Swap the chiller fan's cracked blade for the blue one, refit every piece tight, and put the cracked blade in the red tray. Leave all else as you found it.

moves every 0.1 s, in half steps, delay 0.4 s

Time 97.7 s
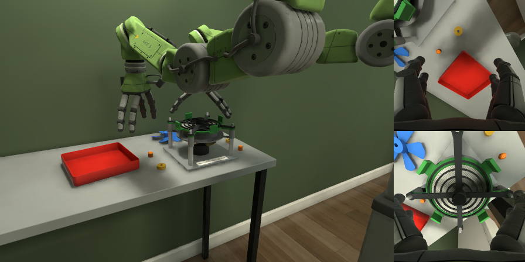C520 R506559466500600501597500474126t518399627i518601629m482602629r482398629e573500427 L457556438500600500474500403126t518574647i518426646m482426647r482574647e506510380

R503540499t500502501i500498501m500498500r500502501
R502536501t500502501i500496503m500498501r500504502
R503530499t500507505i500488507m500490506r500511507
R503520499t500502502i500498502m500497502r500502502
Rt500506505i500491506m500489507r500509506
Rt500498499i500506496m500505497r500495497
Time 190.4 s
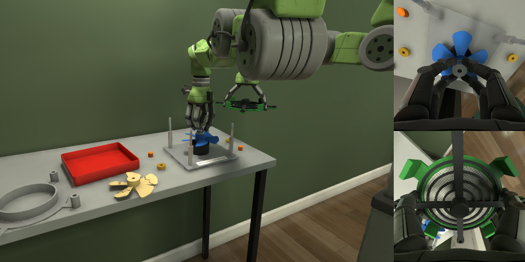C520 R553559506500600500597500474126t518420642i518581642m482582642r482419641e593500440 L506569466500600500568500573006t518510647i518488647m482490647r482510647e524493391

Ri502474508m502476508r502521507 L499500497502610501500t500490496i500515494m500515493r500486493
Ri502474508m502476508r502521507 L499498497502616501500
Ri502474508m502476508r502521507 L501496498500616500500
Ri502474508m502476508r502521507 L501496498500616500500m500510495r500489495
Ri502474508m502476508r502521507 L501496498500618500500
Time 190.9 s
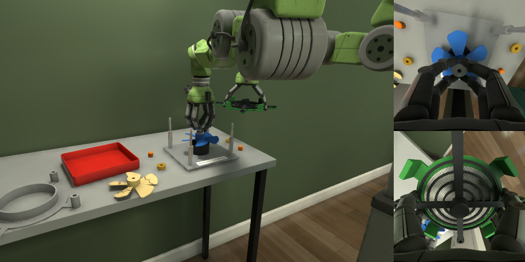C520 R553559506500600500597500474126t518420642i518581642m482582642r482419641e593500440 L506570466500600499591500542000t519507645i518492645m482495646r482507646e524495391

Ri502474508m502476508r502521507 L501496498500618500500
Ri502474508m502476508r502521507 L501496498500616500500
Ri502474508m502476508r502521507 L502496496500616500500
Ri502474508m502476508r502521507 L502496496500616500500
Ri502474508m502476508r502521507 L502498496500616500500
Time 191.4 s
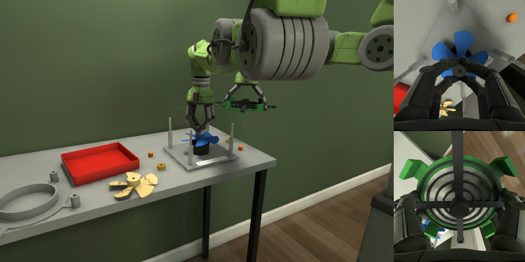C520 R553559506500600500597500474126t518420642i518581642m482582642r482419641e593500440 L506570466500600500582500443000t519506645i518492645m482496645r482506646e524499390

Ri502474508m502476508r502521507 L502498496500618500500
Ri502474508m502476508r502521507 L502496496500616500500
Ri502474508m502476508r502521507 L502496496500616500500
Ri502474508m502476508r502521507 L502498496500616500500
Ri502474508m502476508r502521507 L502498496500618500500
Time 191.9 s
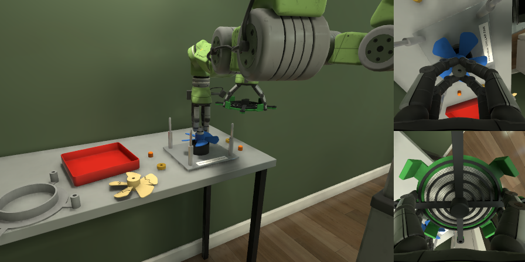C520 R553559506500600500597500474126t518420642i518581642m482582642r482419641e593500440 L506570466500600500494500400000t519506645i518492645m482496645r482506646e524503390

Ri502474508m502476508r502521507 L502496496500618500500
Ri502474508m502476508r502521507 L500496496500616500500
Ri502474508m502476508r502521507 L500496496500616500500
Ri502474508m502476508r502521507 L500498496500616500500
Ri502474508m502476508r502521507 L500496496502618501500
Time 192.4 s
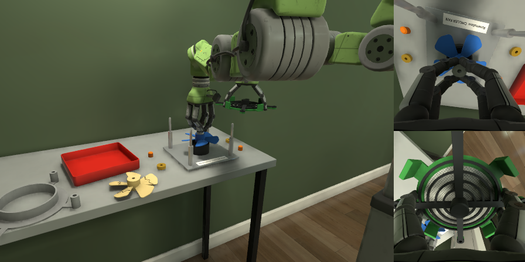C520 R553559506500600500597500474126t518420642i518581642m482582642r482419641e593500440 L506570466500600500411500454000t519506645i518492645m482496645r482506646e524507390

Ri502474508m502476508r502521507 L500496496502616501500
Ri502474508m502476508r502521507 L500498496500616500500
Ri502474508m502476508r502521507 L499498497500616500500
Ri502474508m502476508r502521507 L499496497502616501500
Ri502474508m502476508r502521507 L499496497502618501500t499497499i500507497m500506497r500493497
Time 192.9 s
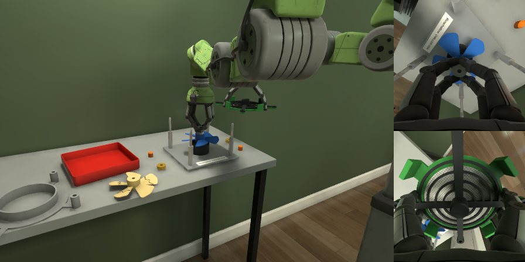C520 R553559506500600500597500474126t518420642i518581642m482582642r482419641e593500440 L506570466500600500415500553000t519506645i518492645m482496645r482506646e524511390

Ri502474508m502476508r502521507 L499496497500612500500t499504501i500499500m500496500r500502500
Ri502474508m502476508r502521507 L499496497500576500500t499509501i500493501m500489501r500509500
Ri502474508m502476508r502521507 L499498497500528500500t499510501i500492501m500488501r500510501
Ri502474508m502476508r502521507 L499498497500464500500t499510501i500492501m500488501r500510501
Ri502474508m502476508r502521507 L499498497500414500500t500505501m500491501
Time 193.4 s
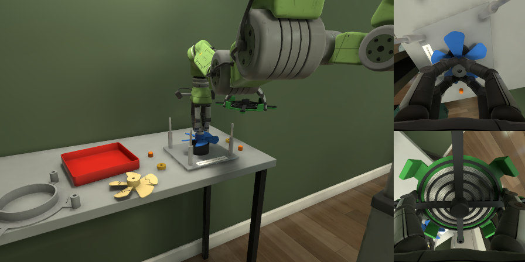C520 R553559506500600500597500474126t518420642i518581642m482582642r482419641e593500440 L506570466500600500501500600000t519506645i518492645m482496645r482506646e524514391

Ri502474508m502476508r502521507 L502498496500388500500t500501500i500498500m500497500r500502500
Ri502474508m502476508r502521507 L502500496500382500500t500499500m500501500r500499500
Ri502474508m502476508r502521507 L502500496500382500500i500501500
Ri502474508m502477508r502520507 L501498498500382500500t500499500
Ri502474508m502477508r502520507 L501498498500382500500
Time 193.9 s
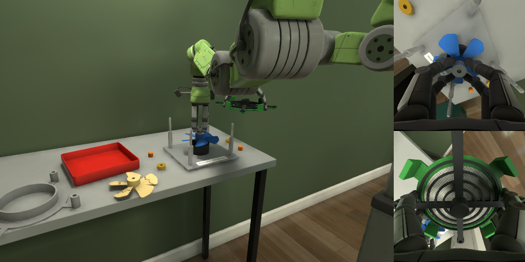C520 R553559506500600500597500474126t518420642i518581642m482582642r482419641e593500440 L506569466500600500486500599019t518518647i518483646m482482646r482517647e524513390

Ri502474508m502476508r502520507 L501498498500384500500
Ri502474508m502476508r502520507 L501500498500384500500
Ri502474508m502476508r502520507 L501498498500384500500
Ri502474508m502476508r502520507 L501498498500382500500
Ri502474508m502476508r502520507 L500498496500382500500
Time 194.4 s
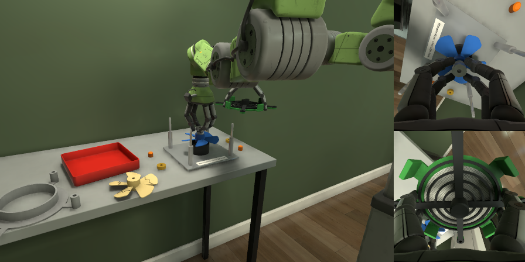C520 R553559506500600500597500474126t518420642i518581642m482582642r482419641e593500440 L506570466500600500407500537016t518516647i518484646m482484646r482516647e524508390

Ri502474508m502476508r502520507 L500498496500382500500
Ri502474508m502476508r502520507 L500498496500382500500
Ri502474508m502476508r502520507 L501498498500382500500
Ri502474508m502476508r502520507 L501500498500382500500
Ri502474508m502477508r502520507 L501498498500384500500
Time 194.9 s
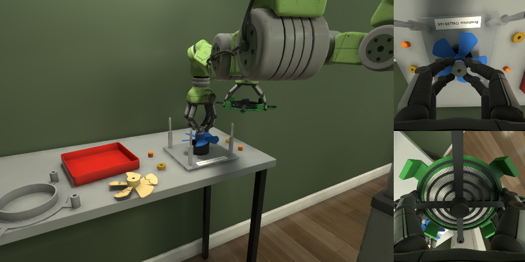C520 R553559506500600500597500474126t518420642i518581642m482582642r482419641e593500440 L506570466500600500421500439016t518516647i518484646m482484646r482516647e524504390

Ri502474508m502477508r502520507 L501498498500384500500
Ri502474508m502476508r502520507 L501498498500384500500
Ri502474508m502476508r502520507 L502498496500382500500
Ri502474508m502476508r502520507 L500498496500382500500
Ri502474508m502477508r502520507 L499498497502382501500
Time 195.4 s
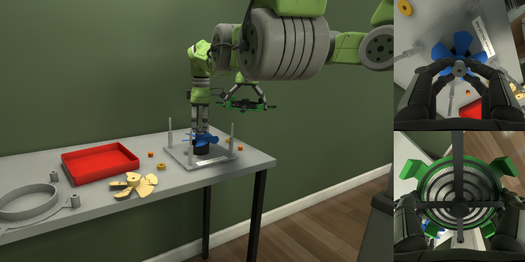C520 R553559506500600500597500474126t518420642i518581642m482582642r482419641e593500440 L506570466500600500512500401016t518516647i518484646m482484646r482516647e524499391

Ri502474508m502477508r502520507 L501498498500384500500
Ri502474508m502476508r502520507 L501498498500384500500
Ri502474508m502476508r502520507 L501498498500382500500
Ri502474508m502476508r502520507 L500500496500382500500t500498500i500502500m500501500r500498500
Ri502474508m502477508r502520507 L500498496500382500500t500495500i500505500m500504500r500495500
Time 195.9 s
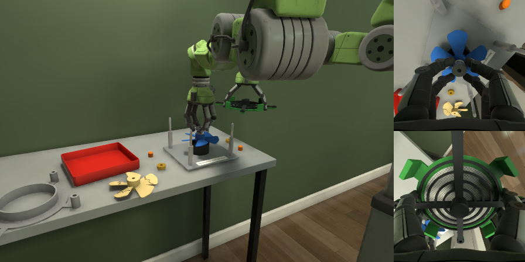C520 R553559506500600500597500474126t518420642i518581642m482582642r482419641e593500440 L506570466500600500592500461016t518516647i518484646m482484646r482516647e523494391

Ri502474508m502477508r502520507 L501498498500388500500
Ri502474508m502477508r502520507 L501498498500424500500t500495500i500505500m500504500r500495500
Ri502474508m502476508r502520507 Lt500495500i500505500m500504500r500495500
Ri502474508m502476508r502520507 Lt500495500i500499500m500504500r500495500
Ri502474508m502477508r502520507 L502500496499500502500t500500499i500499500m500504501r500494500
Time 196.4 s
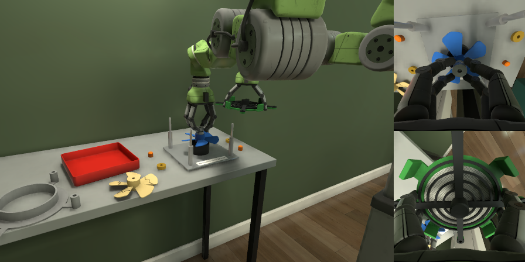C520 R553559506500600500597500474126t518420642i518581642m482582642r482419641e593500440 L506570466500600500580500560011t518513647i518486647m482485646r482513647e523494391

Ri502474508m502477508r502520507 L500500496t500501499m500502500r500494499
Ri502474508m502477508r502520507 L500500496500500500500t500496498i500508497m500505498r500494497
Ri502474508m502477508r502520507 L499500497500506500500t500491497i500513495m500509495r500490495
Ri502474508m502477508r502520507 L499500497500542500500t500490497i500514495m500510495r500489494
Ri502474508m502477508r502520507 L499498497500584500500t500493498i500511496m500507497r500492496
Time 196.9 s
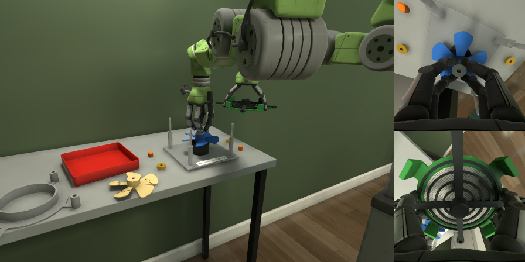C520 R553559506500600500597500474126t518420642i518581642m482582642r482419641e593500440 L506570466500600500564500577006t518510647i518488647m482489647r482509648e524494391

Ri502474508m502477508r502520507 L499498497500610500500t500494497i500509496m500507496r500491495
Ri502474508m502477508r502520507 L499498497500618500500t499493497i500511495m500509496r500489495
Ri502474508m502477508r502520507 L499498497501618498500t499492497i500512495m500510496r500488495
Ri502474508m502477508r502520507 L499496497501618498500r500488495
Ri502474508m502477508r502520507 L499496497500618500500
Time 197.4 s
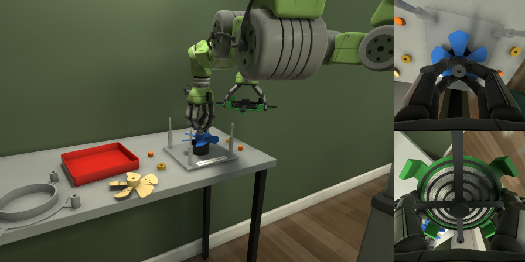C520 R553559506500600500597500474126t518420642i518581642m482582642r482419641e593500440 L506570466500600500588500547000t519506646i518492646m482493645r482507646e524495391

Ri502474508m502477508r502520507 L499498497502618501500t499492496r500487494
Ri502474508m502477508r502520507 L501498498500618500500
Ri502474508m502477508r502520507 L501498498500618500500
Ri502474508m502477508r502520507 L501498498500618500500
Ri502474508m502477508r502520507 L501498498500618500500
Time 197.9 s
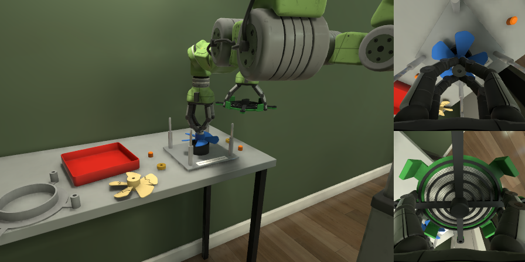C520 R553559506500600500597500474126t518420642i518581642m482582642r482419641e593500440 L506570466500600500579500439000t519505646i518492646m482495645r482505646e524499390

Ri502474508m502477508r502520507 L501498498500618500500
Ri502474508m502477508r502520507 L501498498500618500500
Ri502474508m502477508r502520507 L501498498500618500500
Ri502474508m502477508r502520507 L502498496500618500500
Ri502474508m502477508r502520507 L502498496500616500500
